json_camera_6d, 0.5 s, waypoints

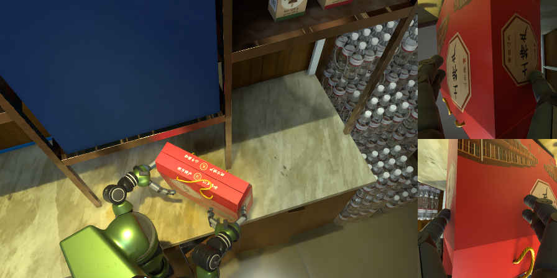R 70 273 1382, 4 -46 88, -98 16 12, 106, tips 0 -63 145, 12 60 146, -12 60 146. L -158 149 1494, 93 2 37, -10 -94 32, 126, tips 0 74 145, 12 -71 147, -12 -71 147. Camera 1571, -5 -50 -86
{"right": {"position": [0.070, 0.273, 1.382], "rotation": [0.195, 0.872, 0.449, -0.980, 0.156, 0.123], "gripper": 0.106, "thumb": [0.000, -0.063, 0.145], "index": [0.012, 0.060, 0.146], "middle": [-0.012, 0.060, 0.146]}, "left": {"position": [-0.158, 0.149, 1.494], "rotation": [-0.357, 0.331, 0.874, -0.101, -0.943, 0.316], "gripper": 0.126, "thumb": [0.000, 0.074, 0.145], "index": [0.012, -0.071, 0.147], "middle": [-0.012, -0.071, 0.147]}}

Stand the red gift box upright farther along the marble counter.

{"right": {"position": [0.192, 0.305, 1.355], "rotation": [0.213, 0.867, 0.451, -0.977, 0.184, 0.107], "gripper": 0.090, "thumb": [0.000, -0.031, 0.147], "index": [0.012, 0.060, 0.146], "middle": [-0.012, 0.060, 0.146]}, "left": {"position": [-0.016, 0.186, 1.463], "rotation": [-0.279, 0.258, 0.925, 0.052, -0.958, 0.283], "gripper": 0.111, "thumb": [0.000, 0.039, 0.152], "index": [0.012, -0.071, 0.147], "middle": [-0.012, -0.071, 0.147]}}
